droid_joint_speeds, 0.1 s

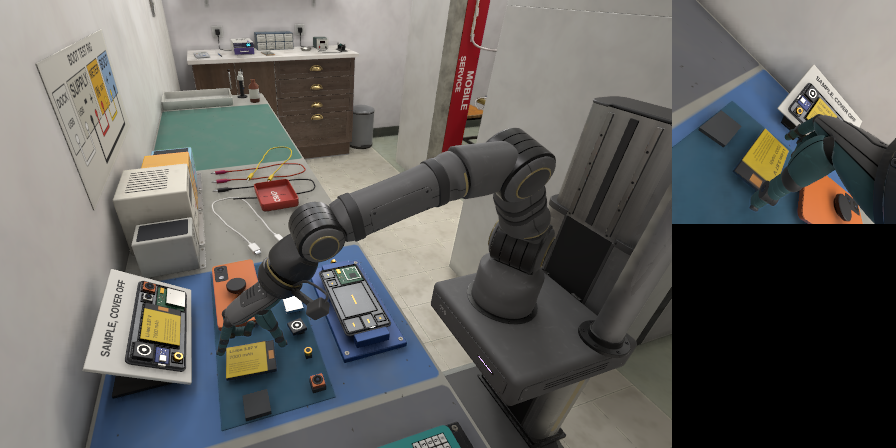R joints -30 29 -30 80 7 38 13, 615 70 39, 0 0 -100, 99 -14 0, 55, tips 13 -7 104, 13 85 105, 6 36 63. Torso joints 404. Base. Camera 616 469 503, -27 -80 -54, -95 32 1

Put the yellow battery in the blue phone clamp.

[0.00, 0.00, 0.00, 0.00, 0.01, 0.00, -0.01, 0.32, 0.000, 0.000, 0.000, 0.000, 0.000, 0.000, 0.000, 0.000, 0.000, 0.000, 0.000, 0.000, 0.00]
